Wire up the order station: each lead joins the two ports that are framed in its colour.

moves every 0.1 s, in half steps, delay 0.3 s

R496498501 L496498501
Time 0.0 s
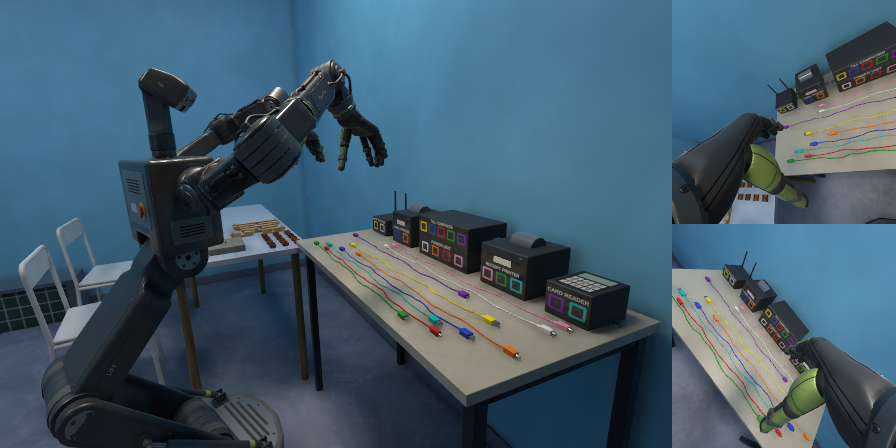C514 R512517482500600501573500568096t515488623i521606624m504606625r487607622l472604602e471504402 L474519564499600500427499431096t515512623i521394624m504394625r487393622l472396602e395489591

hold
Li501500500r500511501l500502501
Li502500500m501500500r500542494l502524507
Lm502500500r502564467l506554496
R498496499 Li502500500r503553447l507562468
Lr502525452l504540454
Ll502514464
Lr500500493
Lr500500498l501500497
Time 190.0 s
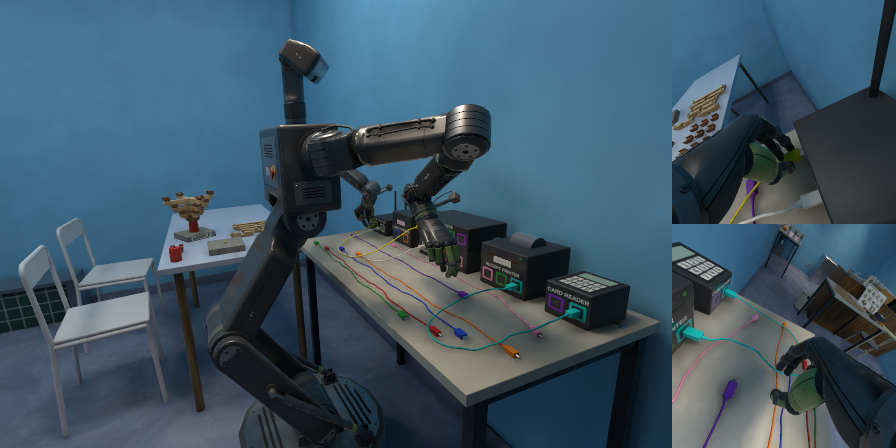C514 R568588469511599494516492402028t515525624i524568625m506568625r490540566l478539560e566502437 L532601652516598514543505410008t513468625i525442626m503447626r490457556l478458551e478515650

L519488500
L519490500
L521492501
L520492503
L520490505502502494500
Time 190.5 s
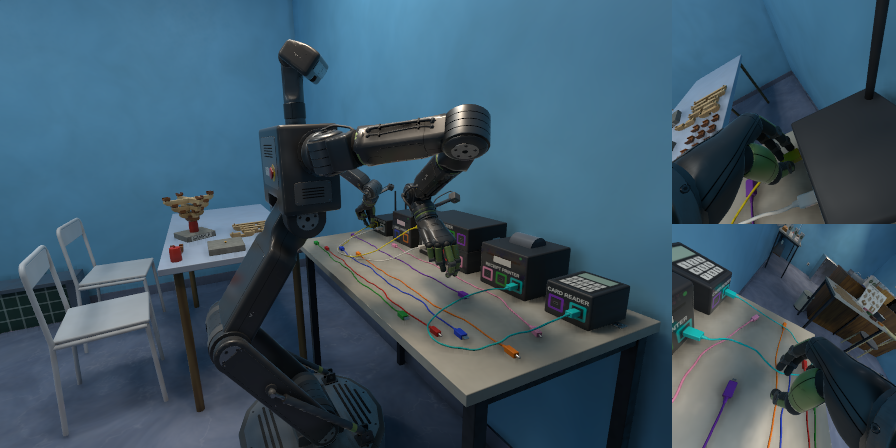C514 R568588469511599494516492402028t515525624i524568625m506568625r490540566l478539560e566502437 L533601652515598514544506410008t513468625i524442626m503447625r490457556l478458551e479515650

L519490506
L519492506
L519492506
hold
hold
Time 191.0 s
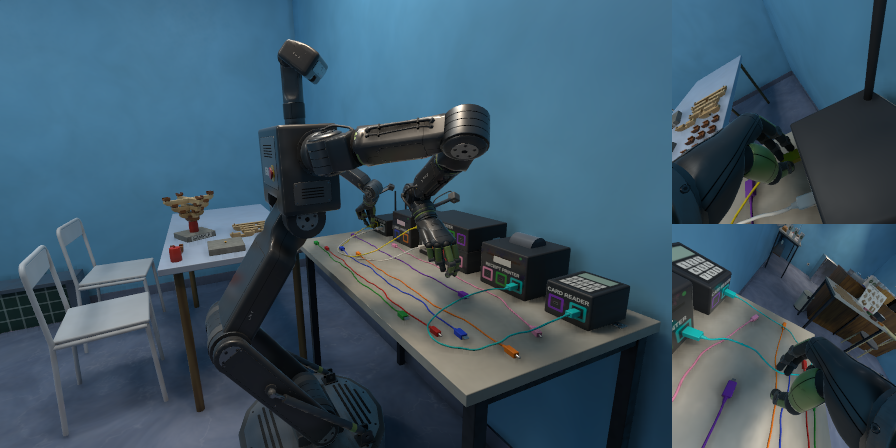C514 R567587469511599494516492402028t515525624i524568625m506568625r490540566l478539560e566502437 L534601653515598514544506410008t512468625i524442626m502447625r490457556l478458551e480515650

L515490501
L513490500
L517490499
L523490499
L525490500
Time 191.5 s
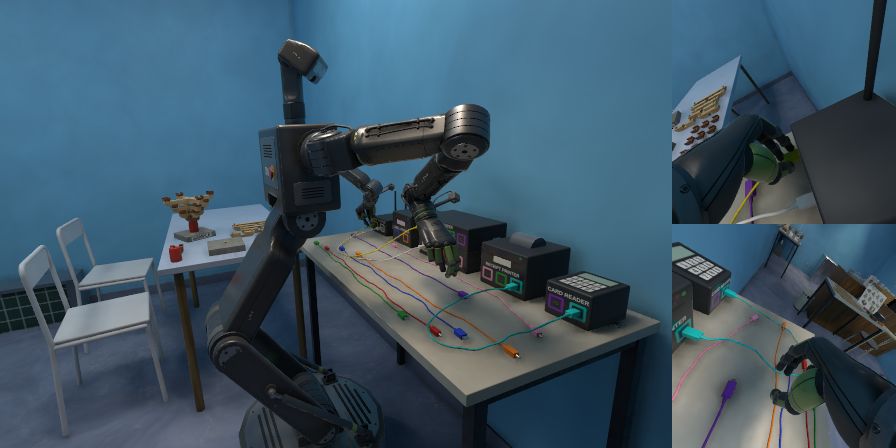C514 R567588469511599494515492401028t515525624i524568625m506568625r490540566l478539560e566502437 L534601652515598514543506410008t512468625i524442626m502447626r490457556l478458551e480515650

L527490503
L526490505
L523490506
L523488506
L523488508
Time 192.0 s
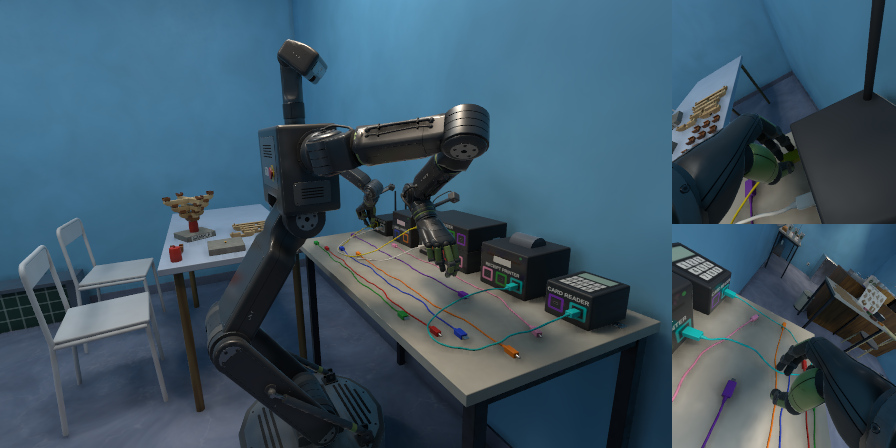C514 R567587469511599494516492402028t515525624i524568625m506568625r490540566l478539560e566502437 L534601653515598514544506410008t512467625i524442626m502447626r490457556l478458551e481515649

hold
hold
hold
R502500501500506500500t500501500i500499500m500499500 L506494500501500498500
R504500501500512500500t500507498i500497499m500497499r500500499l501500499 L499498497500500500500t505478492i498510496m503509495r500501502l500501501
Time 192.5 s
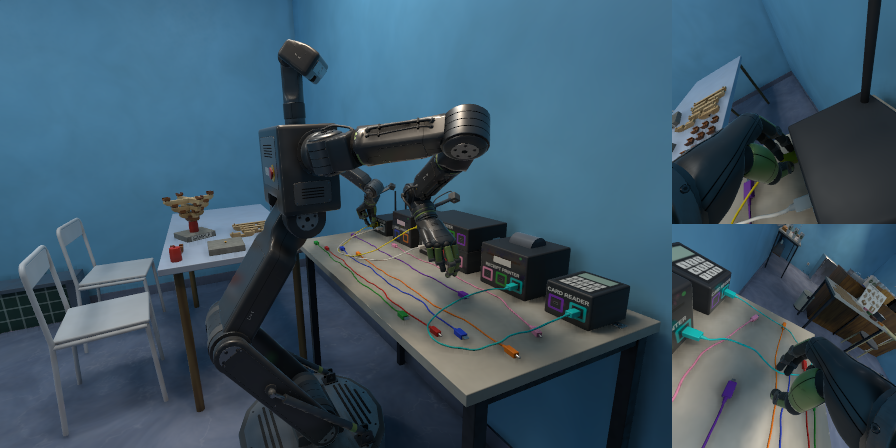C514 R567588469511599494515492401028t515525624i524568625m506568625r490540566l478539560e566502437 L535600653515598514544506410008t512467625i524442626m502447626r490457556l478458551e480515649

R505500504501520498500t500503500i500497500m500497500r499500500l501500500 L497498497t504494497i499498498m503497498r500501504l501502506
R504500506501524498500t500509498i499496499m500496499r500500499l500500499 L497496497t503505499i499490499m502487500r500504507l501502505
R504500506501526498500t501515495i499493498m499493497r500500497l500500497 L496486499t501508499i499491499m501485500r500502508l500501504
R505498504501528498500t500502500i500499500m500499500r501500500l500499500 L492476499t501509500i499491500m502485501l500500502
R505498504501528498500t501506498i500497499m500497499r500500499l500500499 L481470494501498498500t500505500i500497500m502493500l500500502
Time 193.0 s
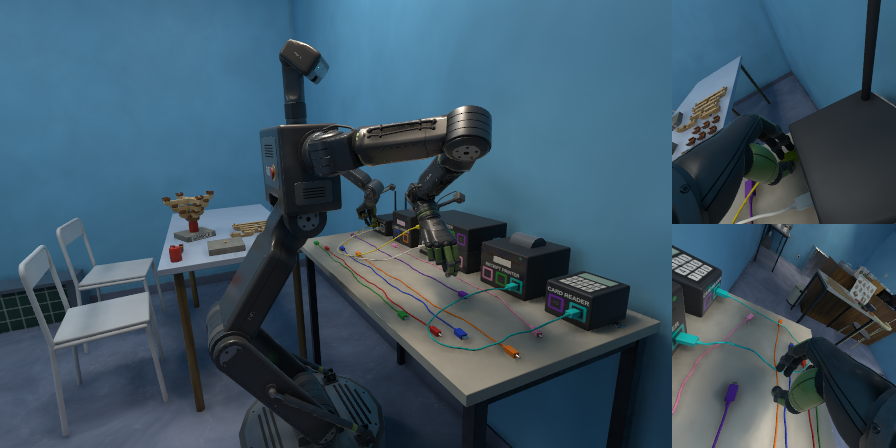C514 R569588469511599493504492400021t515529624i524566625m506566625r490540566l479539559e566502438 L534601653514598513543506410010t514467625i525440626m505445625r490458559l478460554e480515650

R506500506501528498500t500493502i500503501m500502501r500500502l500500502 L471466486501494498500t500501500m501499500
R506500506503528499500t499492502i500503501m500503501 L459468478499482497500m500502500r500500501l500500502
R508500507503526499500m500503502 L451474471497470495500t500496500i500504500m499505500l501500502
R508500507501526498500 L453478469496466494500i500501500m500501500
R508500509501528498500 L463482471496466494500t501488498i499505499m500504499r500500498l501500499e497492501
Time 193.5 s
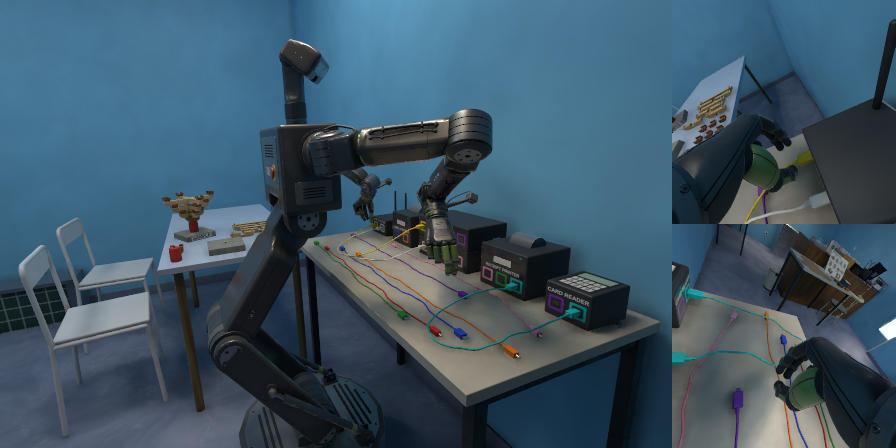C514 R571588471510599490478493403011t516536622i523562624m506562624r490540565l478539559e568504440 L530594651515598514547506412030t515475624i524431625m507430625r490460566l478461558e476512651

R509502510501528498500 L477488475496464494500t500498500i500502500m500502500r500500499l500501500e507494498
R510502508501528498500 L488490479497464495500t501490497i499506498m500507498r500500498l500500499e511502498
R510500508503528499500e503498505 L496492482497466495500t500499500i500501500m500501500r500500501l500500501
R508500507503526499500 L497492484496466494500t499504501i500499501m500499501
R508500507501526498500 L499490483496466492500
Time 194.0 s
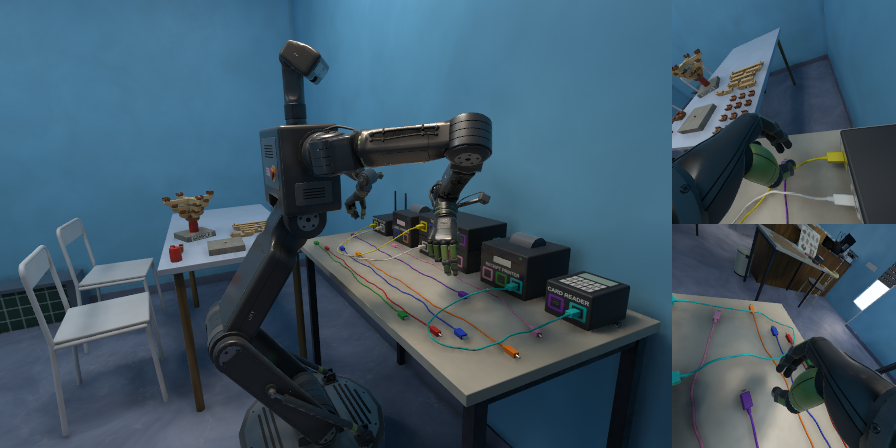C514 R573589474509599488453494412021t515529624i523565625m506565625r490540566l478539559e569505442 L520589643516597516573499432017t516468623i523436625m506435625r490460565l479461559e473511652

R508500507501528498500 L498492480496464494500
R510500508501528498500 L496490480496464494500
R508500507501526498500 L493490478498466493500
R508500509501526498500 L490490480498466493500
R508500509501528498500 L488488479496466494500
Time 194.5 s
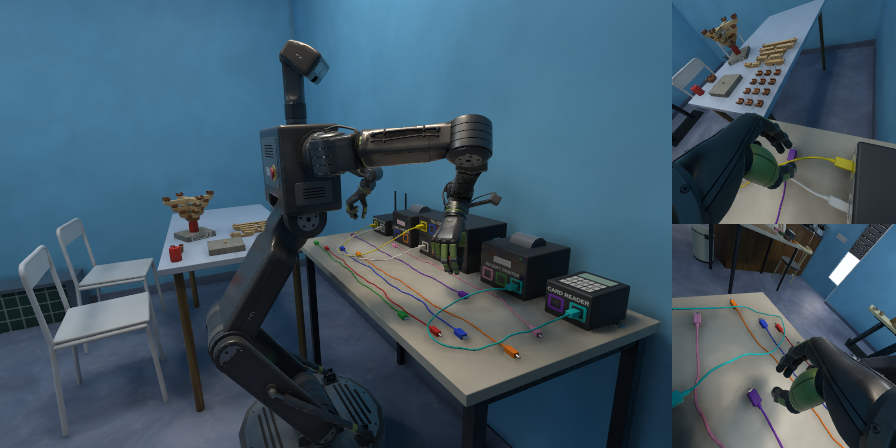C514 R576589476507599487431496428021t515529624i523565625m506565625r490540566l478539559e569506443 L520587639515597518591493460021t515471624i523435626m506435626r490460566l479461559e475512651

R508500507501528498500 L486488478496466494500
R508500507503528499500 L485488476496466492500
R508500507503528499500 L481488475496464492500
R506500506501526498500 L481486475497464495500
R507500504501526498500 L482488477497466495500
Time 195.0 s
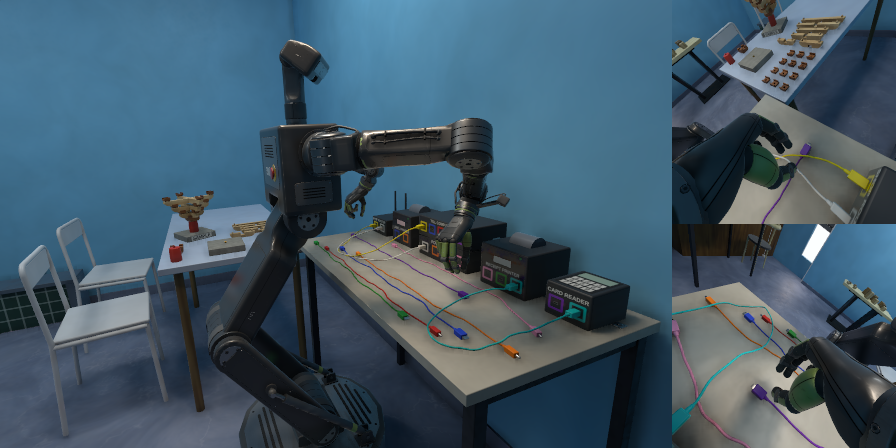C514 R579590478505599486415497448021t515529624i523565625m506565625r490540566l478539559e570507444 L517584633515597521599487492021t515471624i523435626m506435626r490460566l479461559e474512651

R507500504501528498500 L484490480496466494500
R506500506501528498500 L484490480496466494500
R506500506501526498500 L484488480496466492500
R505500504501524498500 L485490482496468492500
R503498503501522498500e501498498 L488492485497474495500
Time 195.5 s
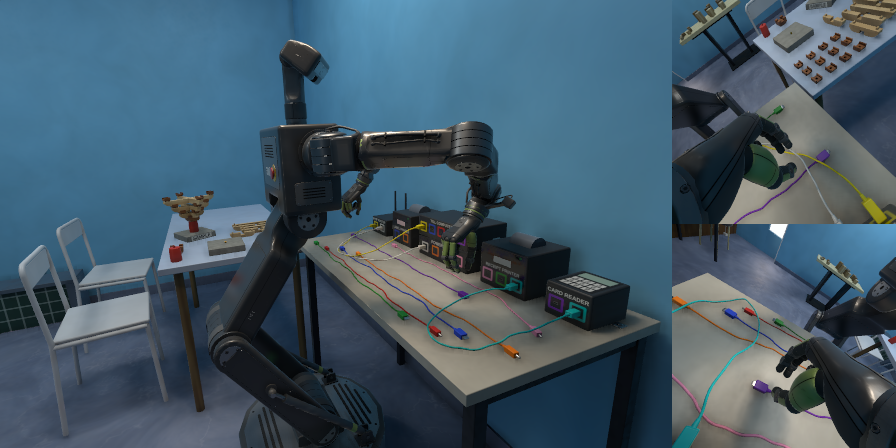C514 R581590480502599486404498472021t515529624i523565625m506565625r490540566l478539559e569509443 L513581627513597522595482526021t515471624i523435626m506435626r490460566l479461559e469513653

R501498503501516498500 L492494491499480497500
R502498501503510499500 L497496495499486497500
R500500500
L496498499
hold
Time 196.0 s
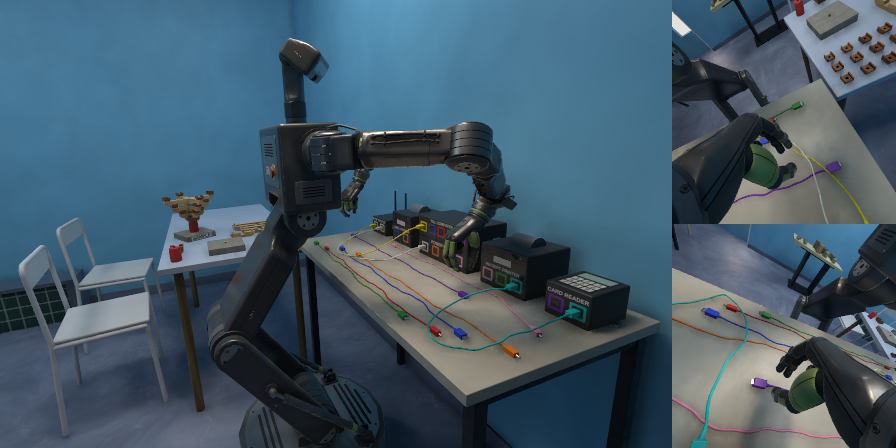C514 R582590482501599486400499491021t515529624i523565625m506565625r490540566l478539559e569509443 L510580623511597524584478549021t515471624i523435626m506435626r490460566l479461559e464512654

hold
B500499500
B501492495
B503479487
B504464478
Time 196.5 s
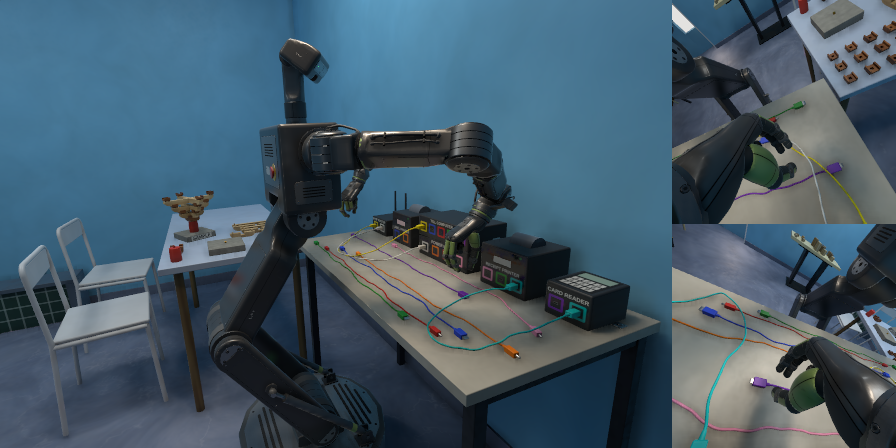C514 R583590482501599487400500493021t515529624i523565625m506565625r490540566l478539559e569509442 L510580623511597523584478550021t515471624i523435626m506435626r490460566l479461559e463512654

B505454471
B505448468
B506448469
B505455472
R493492508498500499500 B504466478
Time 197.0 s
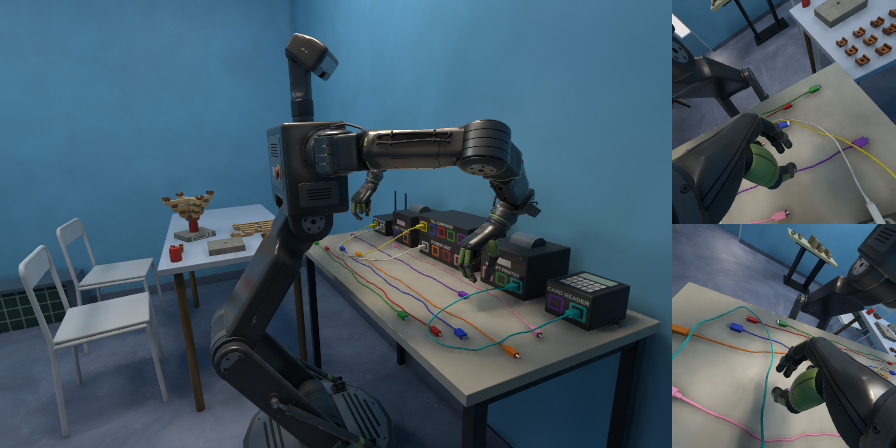C514 R588591458500599486400499500021t515529624i523565625m506565625r490540566l478539559e570510424 L526580605513597522587478544021t515471624i523435626m506435626r490460566l479461559e478512641

B502479486
R494494511
hold
hold
hold
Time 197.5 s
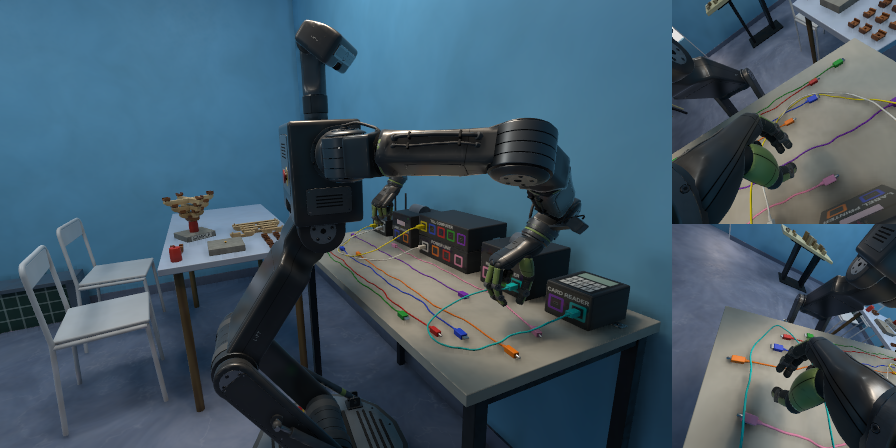C514 R591591430498599486400499508021t515529624i523565625m506565625r490540566l478539559e571509395 L541579581515596522590478537021t515471624i523435626m506435626r490460566l479461559e499512620

hold
hold
hold
hold
hold
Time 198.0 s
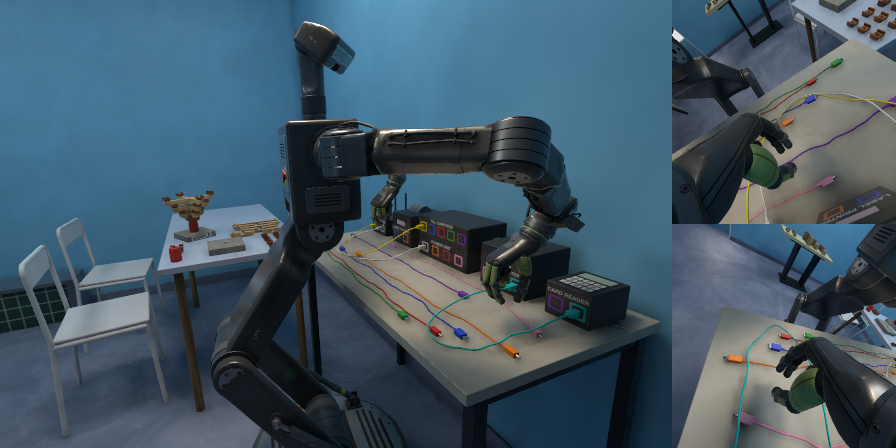C514 R591590432498599486400499508021t515529624i523565625m506565625r490540566l478539559e571509395 L541580583515597521590478537021t515471624i523435626m506435626r490460566l479461559e499512620

R515502507 L507510504
R533508509 L519522506
R546512513 L531536508
R552512515 L539546511
R544508515 L537546510
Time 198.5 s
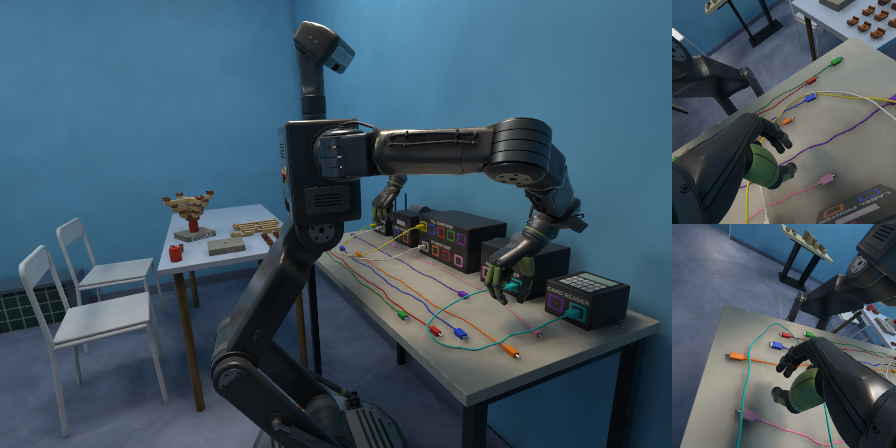C514 R593591432498599486400500508021t515529624i523565625m506565625r490540566l478539559e572510396 L542581583515597521590478537021t515471624i523435626m506435626r490460566l479461559e500512620

R528504510501500498500 L530538510
R511502504 L521526507
L514518503499500497500
L506508502
hold
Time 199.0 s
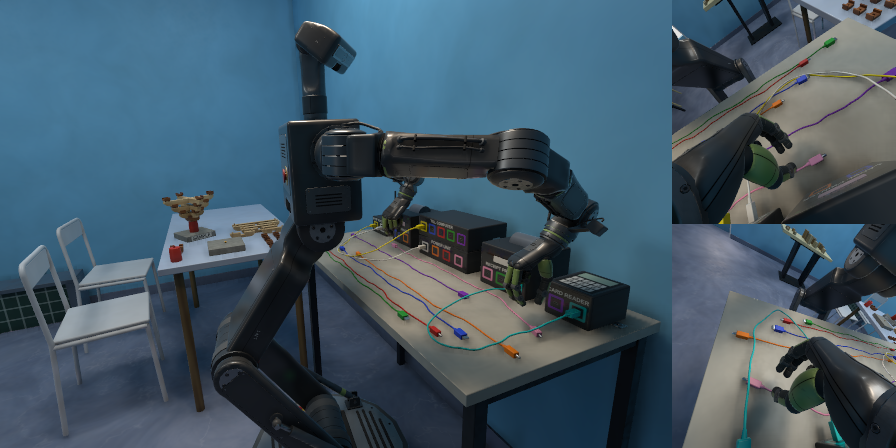C514 R605594436498599486400499508021t515529624i523565625m506565625r490540566l478539559e577514406 L552593586514597521590478537021t515471624i523435626m506435626r490460566l479461559e508517617

L500498500
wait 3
R499504491
R499514478500496500500
R498524468500492500500
R500530464500492500500
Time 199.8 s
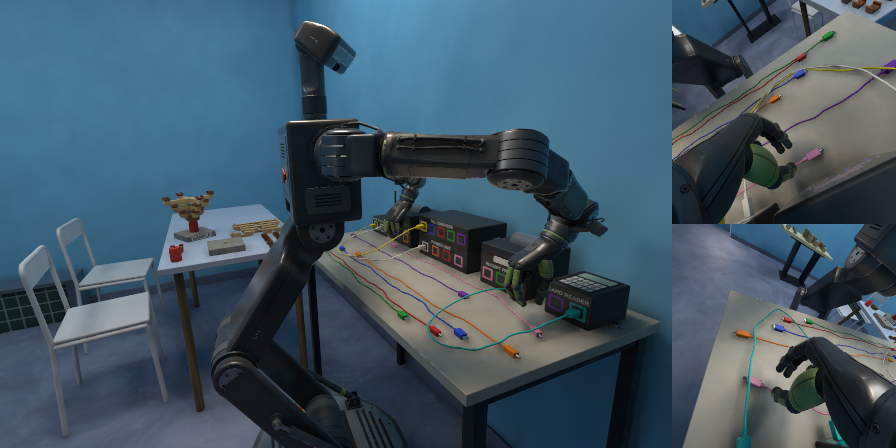C514 R605594436499599486400500508021t515529624i523565625m506565625r490540566l478539559e577514407 L553595587515597521590478537021t515471624i523435626m506435626r490460566l479461559e509518616

R500530470500494500500
R498528482
R498522493
R499516497
R498510499
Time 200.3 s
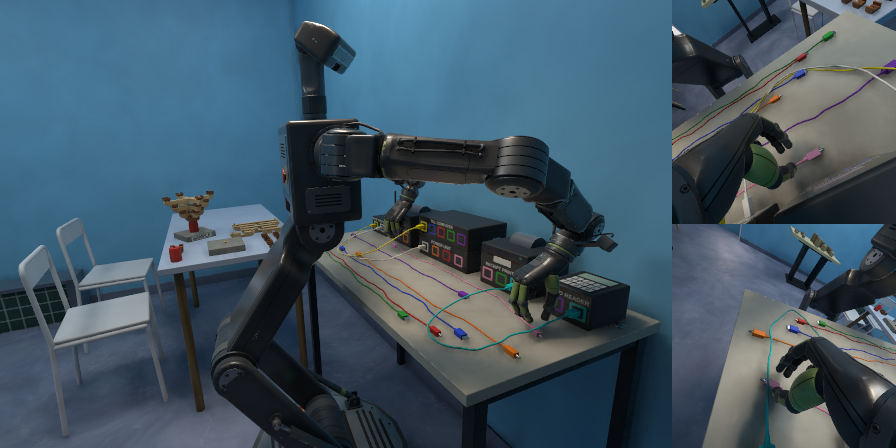C514 R605601428499599486400500503021t515529624i523565625m506565625r490540566l478539559e576517405 L553595587515597521590478537021t515471624i523435626m506435626r490460566l479461559e509518616

R497508501
hold
R498500499
Rt500505500i500496500m500495500
hold
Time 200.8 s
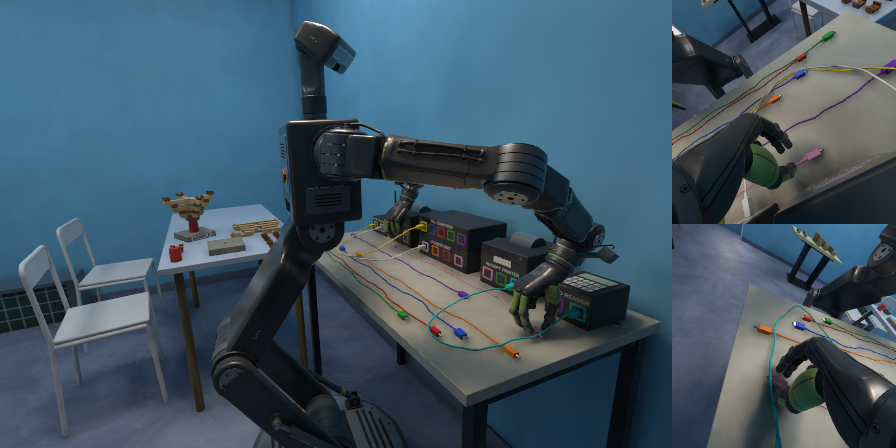C514 R605606427499599486400500503021t515529624i523565625m506565625r490540566l478539559e577520407 L553595587515597521590478537021t515471624i523435626m506435626r490460566l479461559e509518616

Ri500496500m500495500
Rt500504500i500495500m500494500
Rt500504500
Rt500499500i500495500m500499499
Rt500503499i500499499m500497498
